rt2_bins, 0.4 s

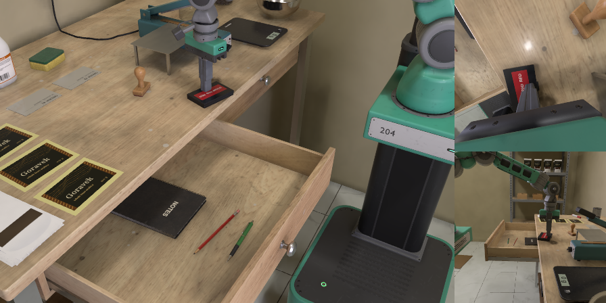R 215 -544 179, 0 -1 -100, -22 -97 1, 0. Camera 1198 91 829, -69 -40 -60, -50 86 1

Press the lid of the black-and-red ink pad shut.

0 134 118 164 119 117 102 160
